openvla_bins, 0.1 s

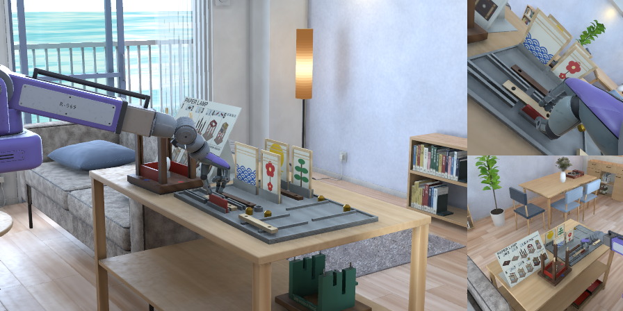R -59 106 2160, 1 98 21, 82 -13 55, 19, tips 15 30 122, 24 65 123, 7 65 123, -8 31 78, -18 32 70. Base. Camera 1399, -1 -98 -21

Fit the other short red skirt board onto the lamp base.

128 134 129 128 128 128 52 128 128 128 128 128 128 128 128 128 128 128 128 128 128 128 128 128 128
